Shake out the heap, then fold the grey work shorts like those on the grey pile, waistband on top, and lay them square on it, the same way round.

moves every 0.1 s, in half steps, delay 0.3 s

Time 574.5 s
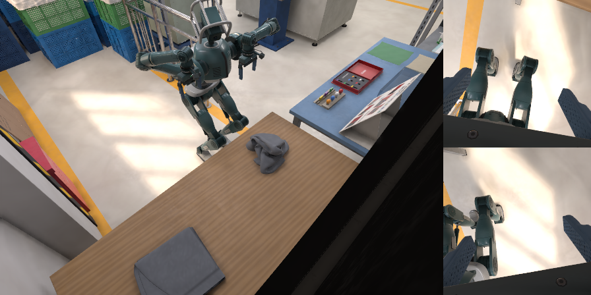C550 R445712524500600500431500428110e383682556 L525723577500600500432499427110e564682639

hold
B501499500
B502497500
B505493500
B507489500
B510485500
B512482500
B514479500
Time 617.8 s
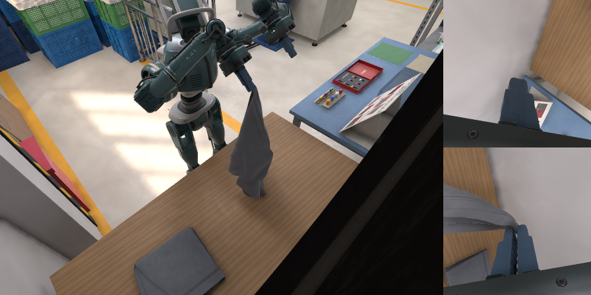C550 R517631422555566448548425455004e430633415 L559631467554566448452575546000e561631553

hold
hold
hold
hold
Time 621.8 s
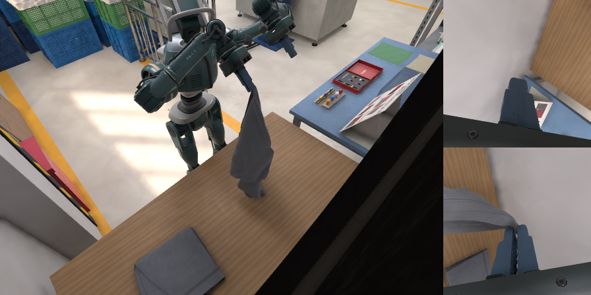C550 R516631422555566448548425455004e430633415 L560631467554566448452575546000e561632553

hold
hold
hold
hold
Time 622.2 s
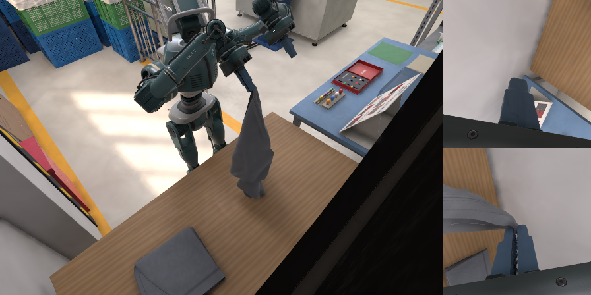C550 R516631422555566448548425455004e430633415 L560631467554566448452575546000e561632553

hold
hold
hold
hold
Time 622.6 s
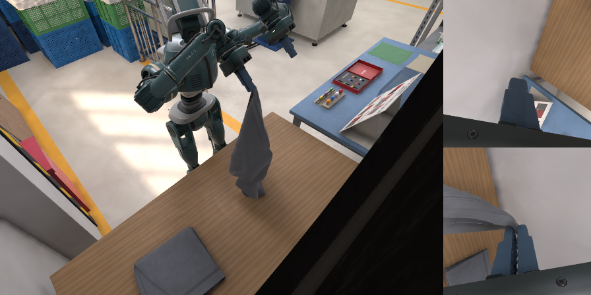C550 R516631422555566448548425455004e430633415 L560631467554566448452575546000e561632553

hold
hold
hold
hold
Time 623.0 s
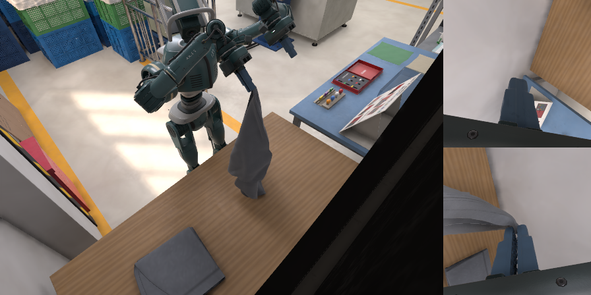C550 R516631422555566448548425455004e430633415 L560631467554566448452575546000e561632553

hold
hold
hold
hold
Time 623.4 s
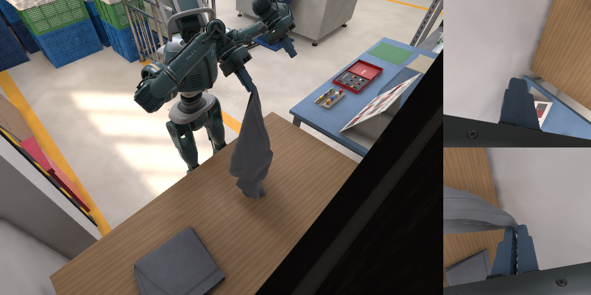C550 R516631422555566448548425455004e430633415 L560631467554566448452575546000e561632553

hold
hold
hold
hold
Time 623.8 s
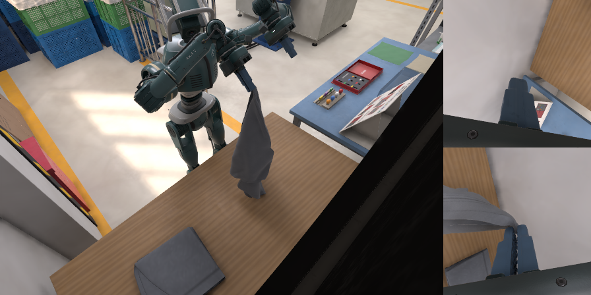C550 R516631422555566448548425455004e430633415 L560631467554566448452575546000e561632553

hold
hold
hold
hold
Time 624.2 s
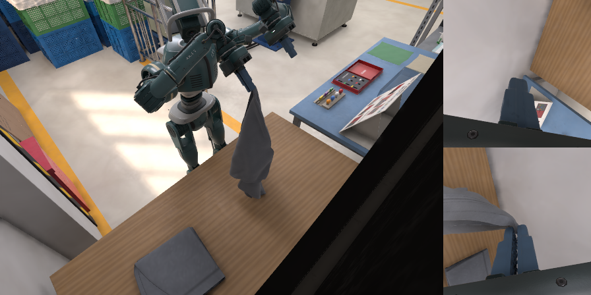C550 R516631422555566448548425455004e430633415 L560631467554566448452575546000e561632553

hold
hold
hold
hold
